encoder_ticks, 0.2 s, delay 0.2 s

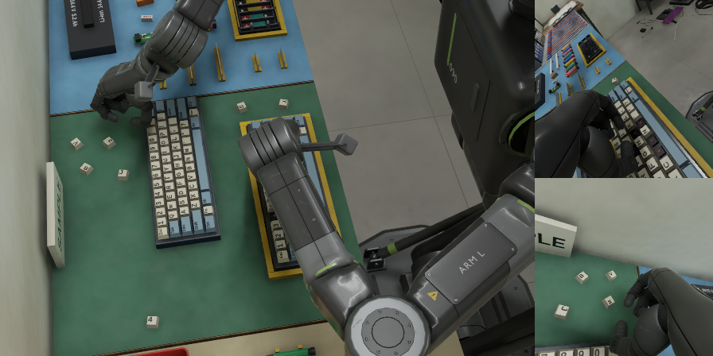R joints 97 34 -104 91 55 -70 96, 605 -163 45, 5 12 -99, 90 -43 -1, 11, tips 17 28 107, 18 64 108, 6 44 75, -10 40 66, -22 39 60. L joints 86 35 -85 113 103 -61 -23, 347 3 73, -9 2 -100, 14 99 0, 8, tips 18 -30 107, 18 -63 108, 6 -43 74, -10 -40 66, -21 -39 59. Torso joints 261. Base. Camera 499 738 1115, -9 -57 -82, -99 17 -1
3153,2431,867,3079,2669,1254,3135,11,17,28,107,18,64,108,6,44,75,-10,40,66,-22,39,60,3023,2442,1086,3329,3219,1357,1782,8,18,-30,107,18,-63,108,6,-43,74,-10,-40,66,-21,-39,59,261,0,0,2048

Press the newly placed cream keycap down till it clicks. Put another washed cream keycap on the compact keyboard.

3119,2276,880,2795,2690,1187,3253,10,17,28,107,18,63,108,6,44,73,-10,40,65,-21,39,60,3029,2453,1084,3365,3168,1378,1782,8,18,-30,107,18,-63,108,6,-43,74,-10,-40,66,-21,-40,58,261,0,0,2048
